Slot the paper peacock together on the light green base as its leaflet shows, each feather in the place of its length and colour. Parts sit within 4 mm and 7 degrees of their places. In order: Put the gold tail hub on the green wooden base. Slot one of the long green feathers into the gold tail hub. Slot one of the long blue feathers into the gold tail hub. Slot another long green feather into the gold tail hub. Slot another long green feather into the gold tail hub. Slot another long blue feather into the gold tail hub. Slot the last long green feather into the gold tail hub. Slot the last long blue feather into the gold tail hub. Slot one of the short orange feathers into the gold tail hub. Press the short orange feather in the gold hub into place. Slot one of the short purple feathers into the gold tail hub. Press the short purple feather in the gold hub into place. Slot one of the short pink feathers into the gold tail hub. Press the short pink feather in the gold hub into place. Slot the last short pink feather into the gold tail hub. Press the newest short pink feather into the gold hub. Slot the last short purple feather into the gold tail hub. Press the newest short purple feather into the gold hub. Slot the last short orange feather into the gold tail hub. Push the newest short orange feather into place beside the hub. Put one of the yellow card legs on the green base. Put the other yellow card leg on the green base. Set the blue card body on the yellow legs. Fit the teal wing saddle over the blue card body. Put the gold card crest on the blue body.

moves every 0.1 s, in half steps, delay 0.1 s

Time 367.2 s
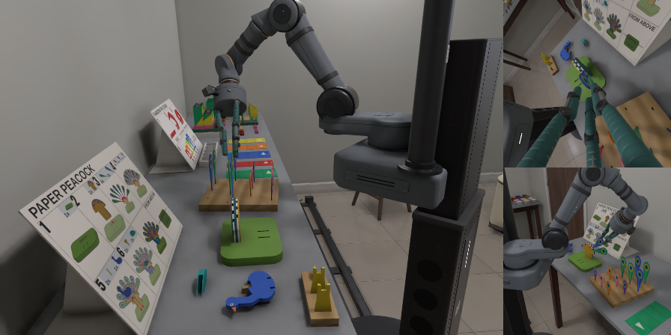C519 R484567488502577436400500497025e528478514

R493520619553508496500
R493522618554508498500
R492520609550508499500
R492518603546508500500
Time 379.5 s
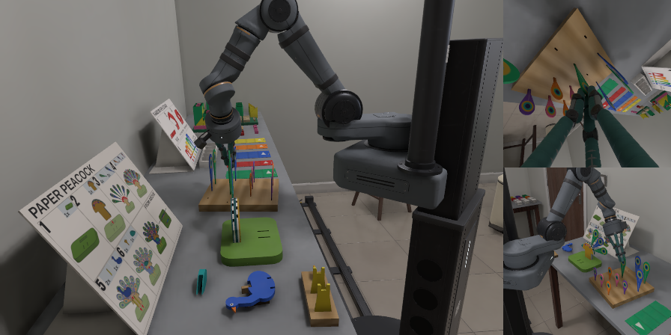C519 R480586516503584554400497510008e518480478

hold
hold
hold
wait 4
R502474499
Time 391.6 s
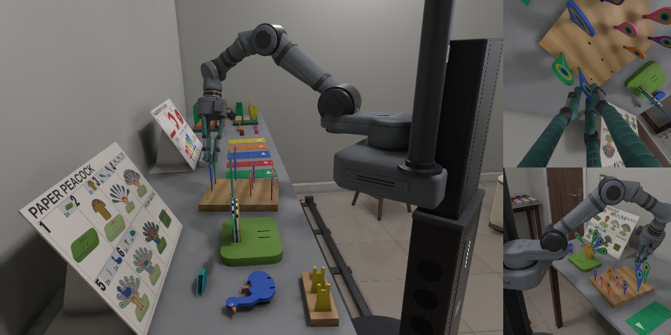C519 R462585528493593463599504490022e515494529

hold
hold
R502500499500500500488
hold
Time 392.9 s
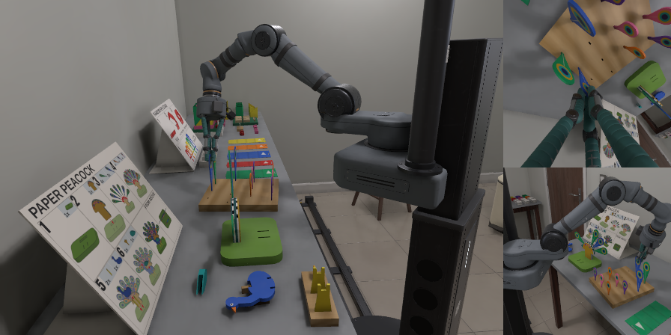C519 R462585529493592463599503490007e515494529

R508442464509498501500
R513444429513498500500
R518452402516498499500
R522460390520496498500
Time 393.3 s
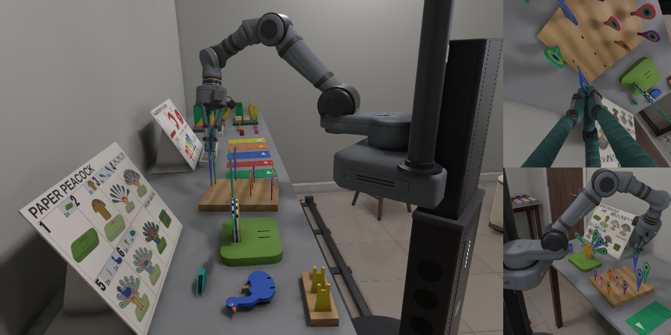C519 R464573518492595469599505491007e522482516

R524468388520496498500
R523476386520496498500e532466400
R522480384520496498500
R522482384520496498500
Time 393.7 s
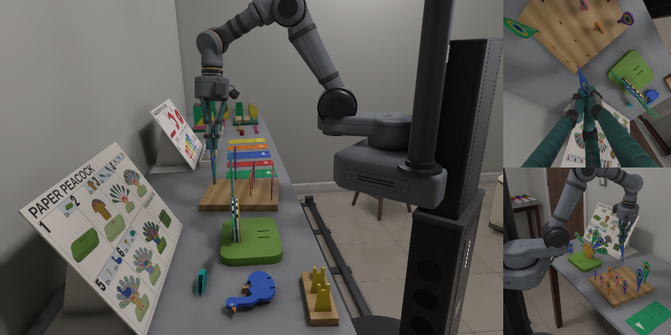C519 R469567497493598482600506494007e528475499

R525484385520496498500
R525484385522496497500
R522484384522496495500
R522484384520498496500
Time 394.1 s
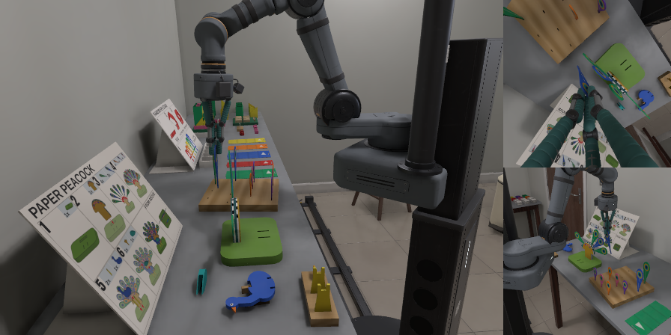C519 R474563471494600498600506498007e534472480

R522484384520498498500
R523482386520496498500
R524486383520496498500
R522490384520496498500
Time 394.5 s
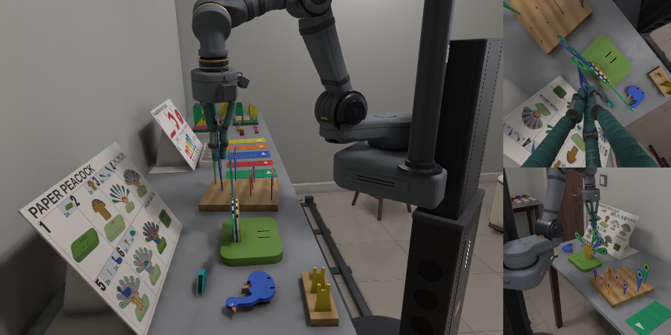C519 R479559446496599514600504501007e533473461

R522494384520496498500
R524500388520496498500
R521514401518498497500
R516524424516498497500
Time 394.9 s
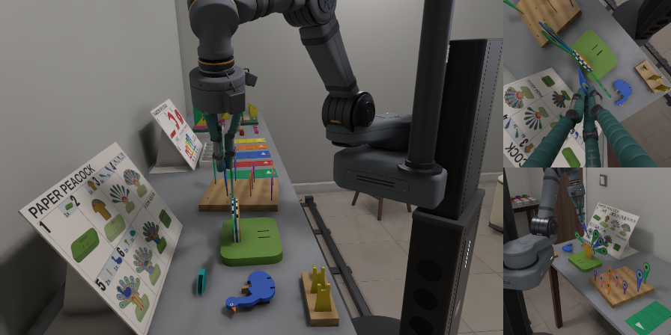C519 R484557421497595530600502504007e530480438

R507530468510498499500
R501532504
R499524517
R498512513
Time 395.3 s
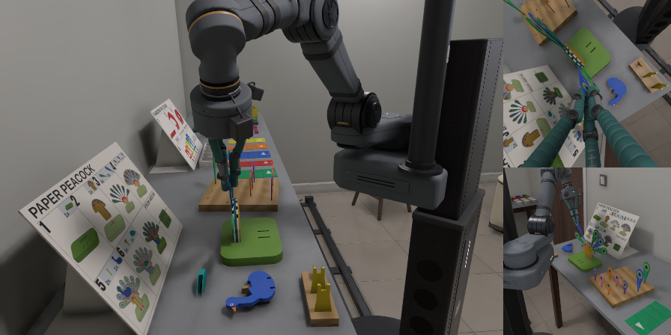C519 R487563411498592538600500506007e529487426

R499506504
R501504504
hold
hold
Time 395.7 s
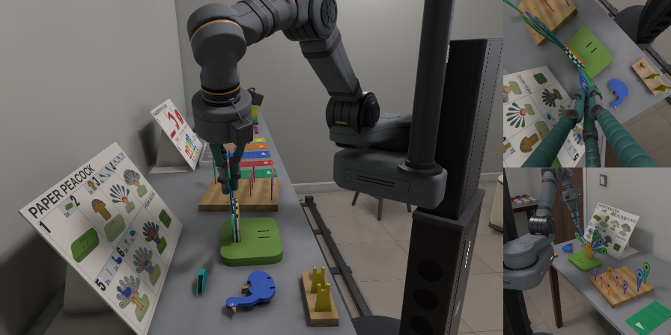C519 R486565413497593537600501506007e529486428

hold
hold
hold
R499504504
R500508506
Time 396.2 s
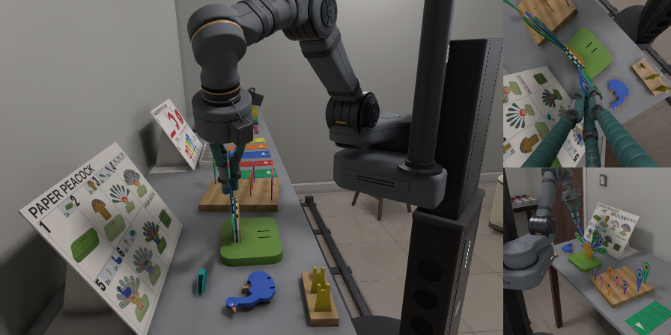C519 R486565414497593537600501506007e529486428

R502510506
R502508506
R500504506
R499502503
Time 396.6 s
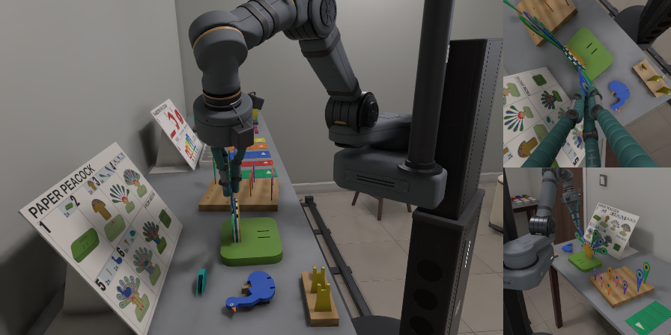C519 R487567415498593537600500506007e528486429

R501504502
R501504504
R499504504
hold
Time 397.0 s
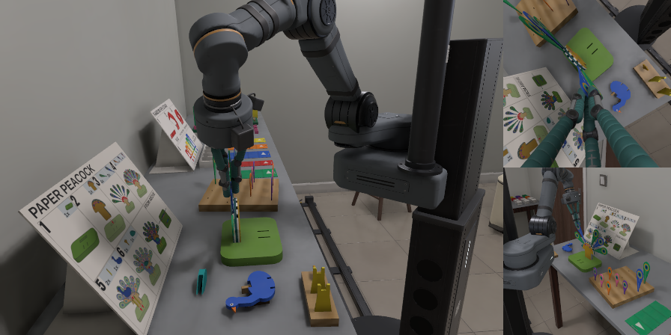C519 R487568416497593537600501506007e528485429

R501502502
R501502502
hold
hold
hold
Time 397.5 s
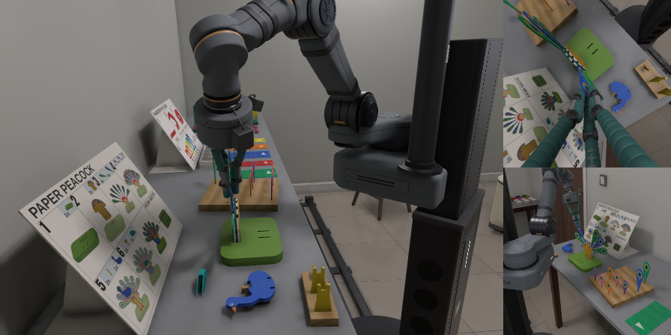C519 R486569416497593537600501506007e528485430

R499508509
R497516516
R498518520499502498500
R497516518
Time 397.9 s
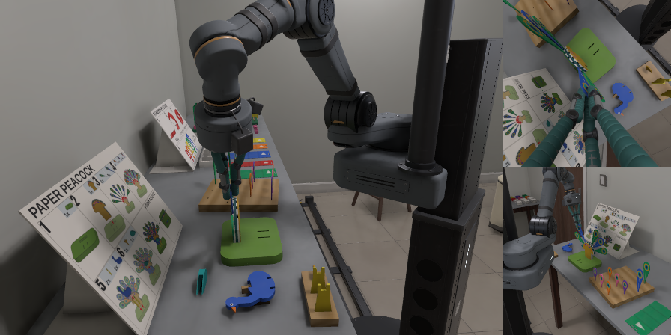C519 R486571418498593537600500505007e528485431

hold
R501502502
R500500500
hold
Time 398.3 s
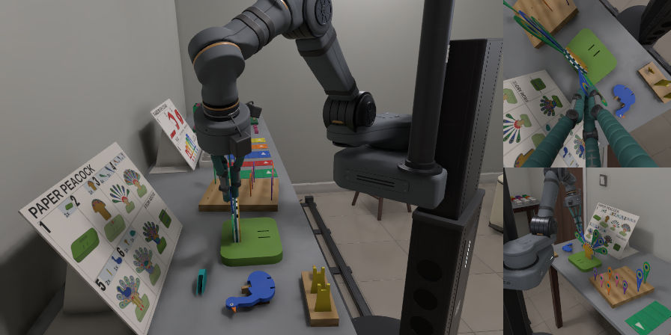C519 R486572420499593537600500505007e527485432

hold
hold
R500500500500500500509
hold
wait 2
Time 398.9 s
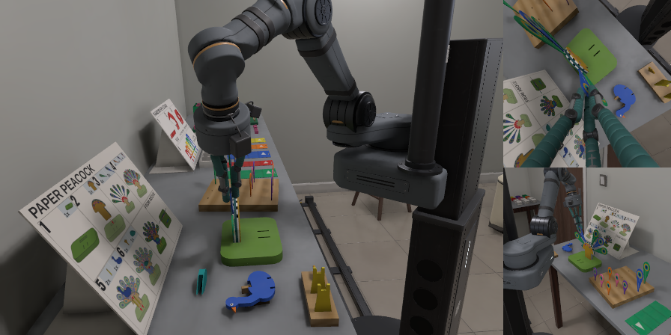C519 R486573420499593537600500505016e527485432

hold
hold
R500478492
R500456487
R495444506500500500503
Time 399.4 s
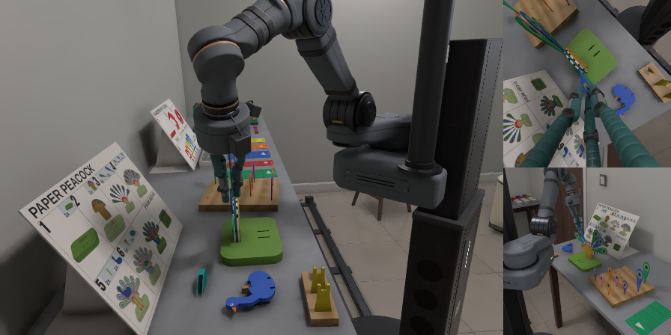C519 R486571420498593537600500505016e527485432

R486442536500500500506
R477444572
R470452599499500498508
R470466612497502499500
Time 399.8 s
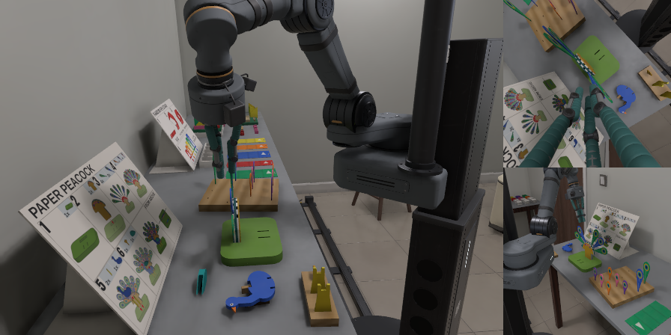C519 R483558427498593536600500505016e529481438

R471478616496502501510
R472492618494502502500e506480573
R474504617492504500500e503484570
R475516615490504501500
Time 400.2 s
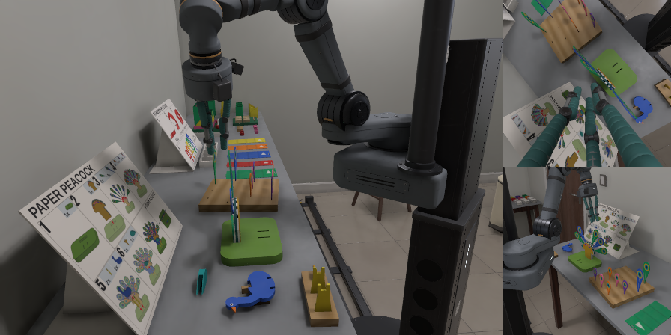C519 R476553452498594533600500504026e529476455

R476522617490504501500
R476524617489506499500
R475526615487506500500
R476526612488504502500
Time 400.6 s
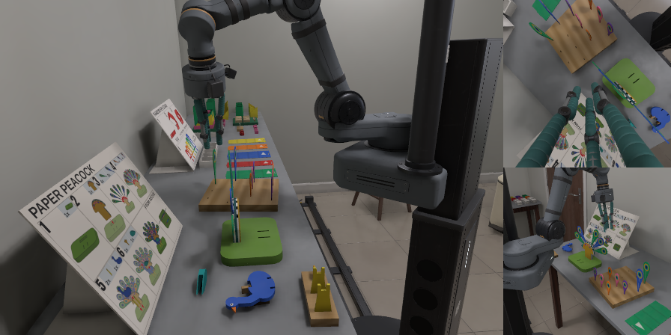C519 R471557478500597525600500500026e528475472

R480526615488504502500
R481526615488504502500
R482528617488506502500
R486528615488506502500
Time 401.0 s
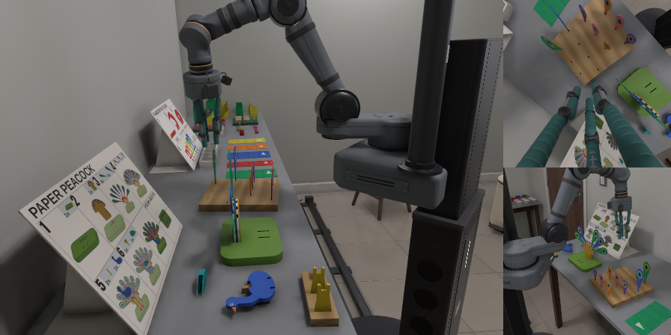C519 R466563503500599516600500497026e523477488

R490530614488504502500
R493528611488504502500
R493526605488504502500
R495522585492504502500
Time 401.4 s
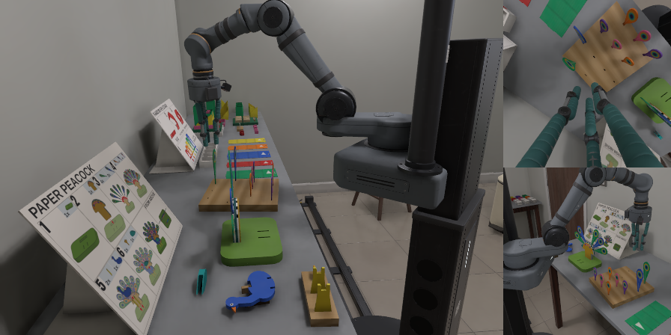C519 R464570528501600506600500493026e518482506

R496518562494502502500
R497510537496502501500
R499504517
R500502506
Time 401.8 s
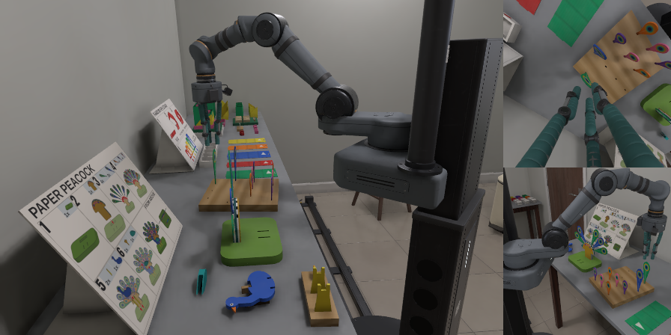C519 R463574542500600500600500491026e515488518

R499500503
hold
hold
hold
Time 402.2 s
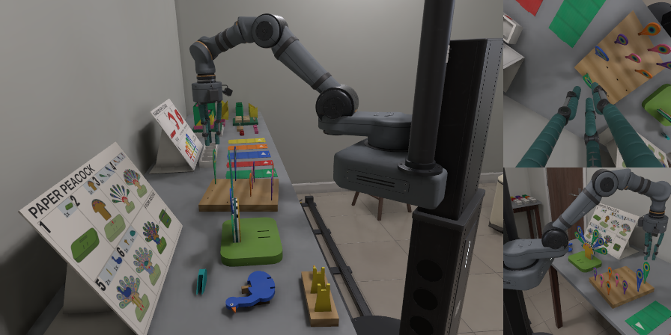C519 R463574543500600500600500491026e515488519

hold
hold
R504524499501500504497
R506546498500500508496
R504552499
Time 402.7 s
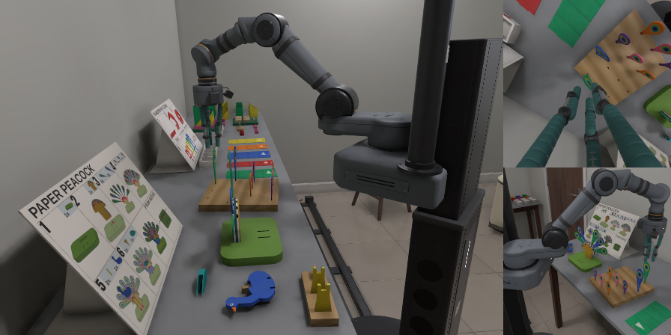C519 R463578543498600501600502491024e516488518

R503544501
R500526500
hold
hold
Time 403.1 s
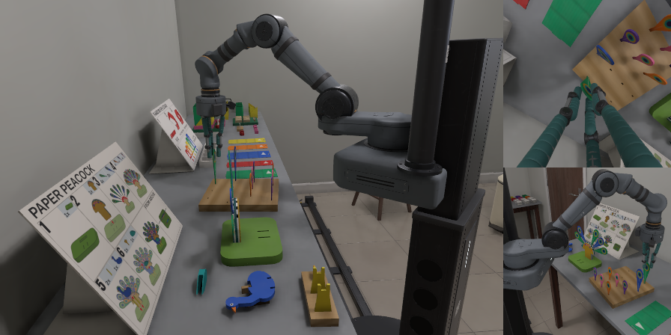C519 R464585543496600500599504490022e515488519

R500498500502500499496
hold
R500500500500500500500
R500500500
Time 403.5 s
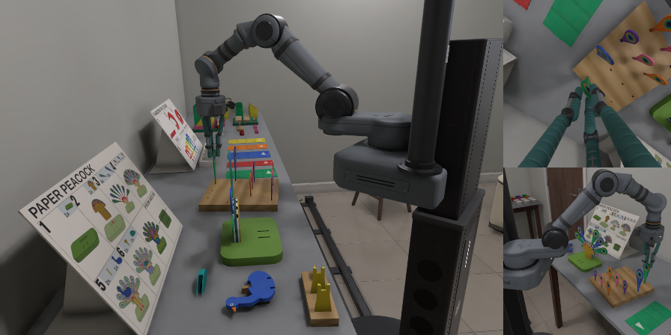C519 R464585543497600501600503491018e515488519

hold
R500500500500500500488
hold
R500500500
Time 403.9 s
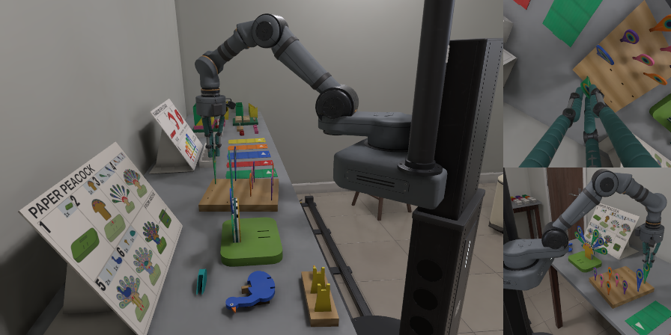C519 R464585543497600501599503491012e515488519

hold
hold
R500500500500500500497
hold
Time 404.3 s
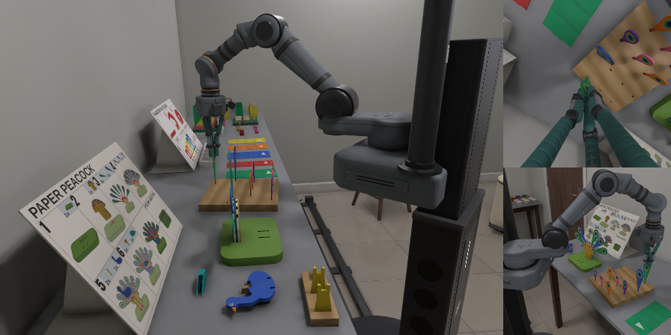C519 R464585543497600501599503491008e515488519

hold
R500476500
R500454494
R503444463503498501500
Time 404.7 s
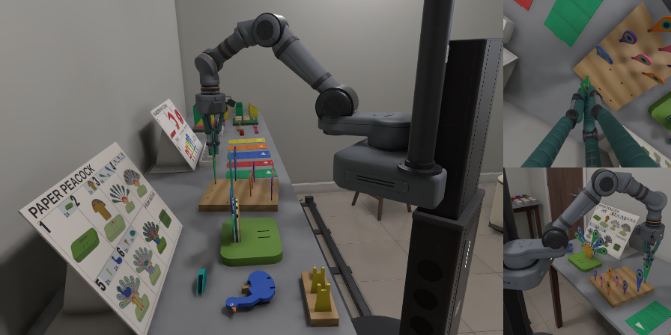C519 R464582543497600501599503490007e516488519

R507448429506498500500
R511452402508498498500
R514458391510496497500
R515462388510496499500
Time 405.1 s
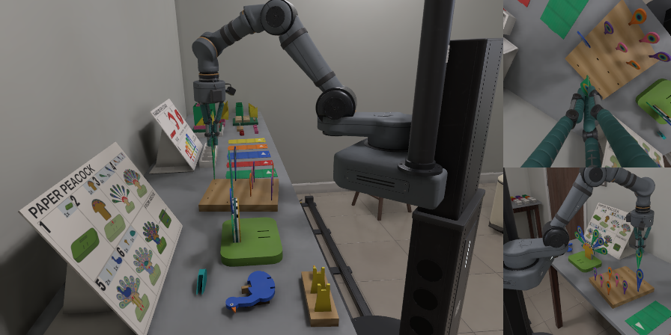C519 R465571527496600505600504492007e521481508

R517466388510496499500e528474414
R517468388511496496500
R517468386511496496500
R517470388512494498500
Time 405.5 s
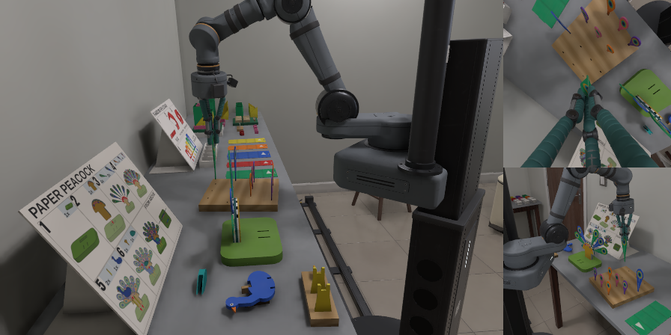C519 R469563502496599514600504496007e528474490

R520470389514494498500
R517470388513496496500
R514472385511496496500
R517472386511496496500
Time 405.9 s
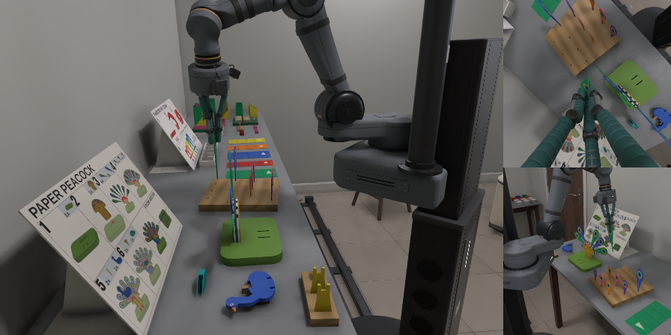C519 R473556477497597524600503500007e532473474

R519470387512494498500
R519472387512494498500
R521476387511496496500
R524480388511496496500
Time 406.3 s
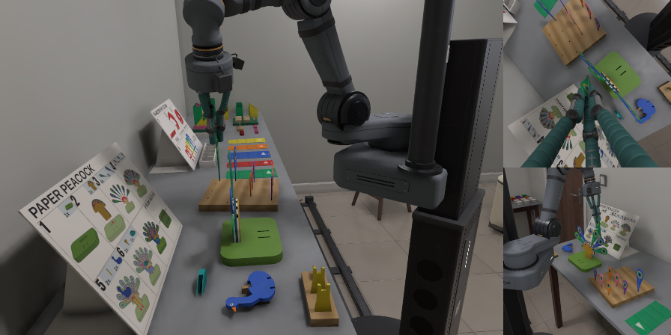C519 R477549452497594533600502504007e532474458

R527488391508496498500
R531502406504498499500
R530518430
R520530464
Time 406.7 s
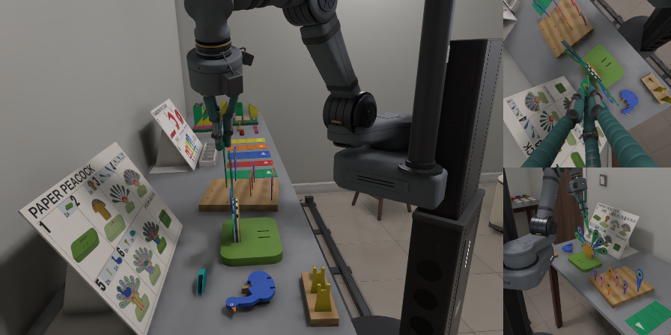C519 R484549429497593538600500506007e531479439

R509534495
R500526508
R498516507
R499510503
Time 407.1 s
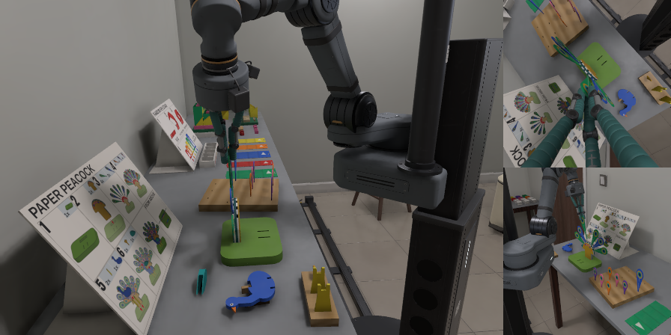C519 R485554429498593538600500506007e532479439

R501506502
hold
hold
hold
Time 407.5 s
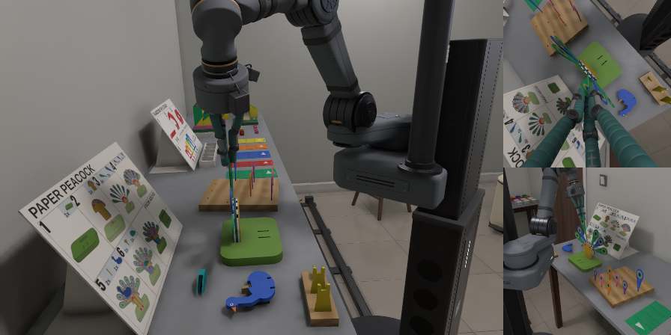C519 R485555429498593537600500506007e532479439

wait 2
R501506504
R502510506
R501510504
R501508502
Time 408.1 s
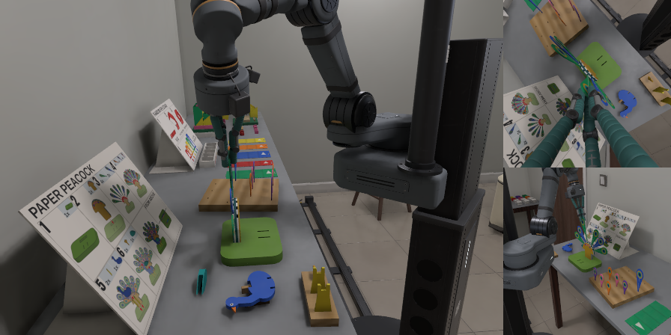C519 R486557429498593537600500506007e532479440

R501506502
R499504503
R499504503
R501504502
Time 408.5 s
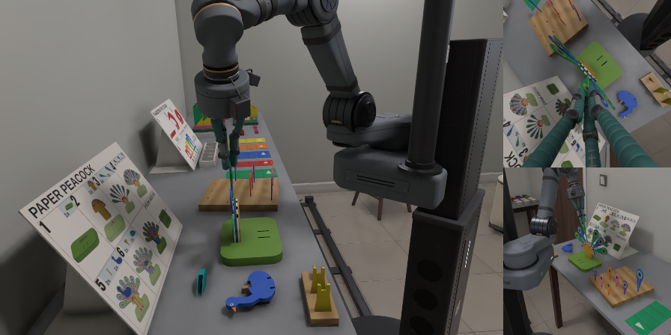C519 R486558430498593537600500506007e531479440

R501504502
R501504502
R501504502
hold
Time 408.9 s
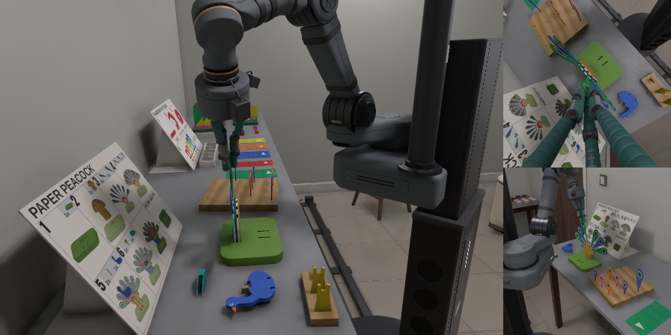C519 R486559430498593537600500506007e531479440

R500502500
hold
hold
hold
R499510504
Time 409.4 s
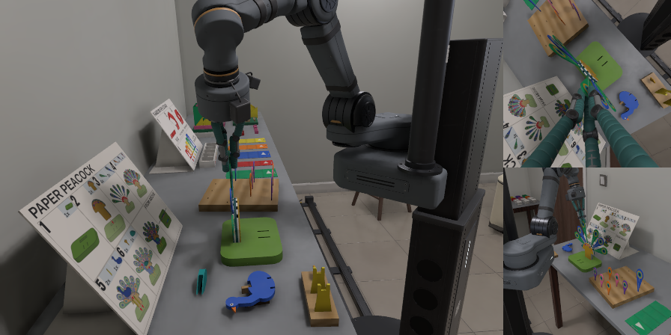C519 R486559430498593537600500506007e531479440

R499520509500502500500
R497524509
R498520507502502499500
R499512504
